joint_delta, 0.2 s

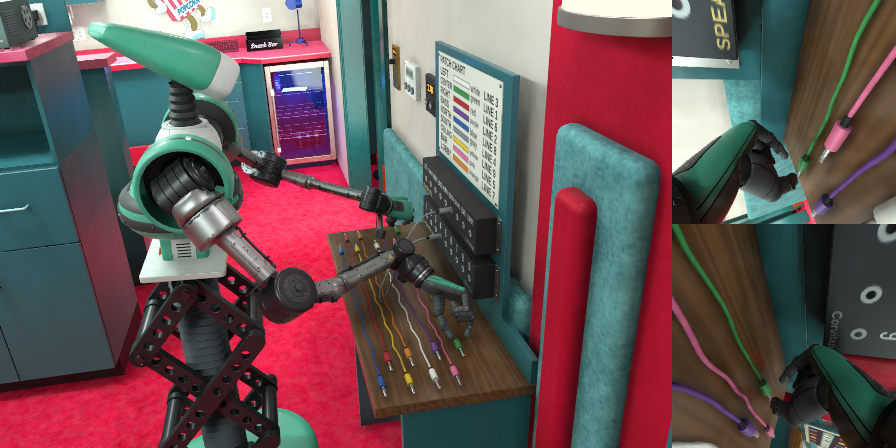R joints 38 23 -51 78 -16 -82 28, 571 -260 837, -2 -72 -70, 100 -2 -1, 12, tips 15 28 124, 16 66 126, 7 44 74, -10 40 66, -22 39 60. L joints 39 39 -55 82 -6 -73 30, 572 355 835, 2 72 -70, -100 3 0, 12, tips 16 -28 125, 15 -66 125, 6 -44 74, -10 -40 66, -22 -39 59. Torso joints 318. Base. Camera 217 -1347 1638, 8 91 -41, 99 -13 -8

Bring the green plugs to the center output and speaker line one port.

R498495496482495518507499t500499500i500500500m499500500r500500500l501500500 L494506494498497533495501t500500500i500500500m500500500r500500500l501500499 B500500500
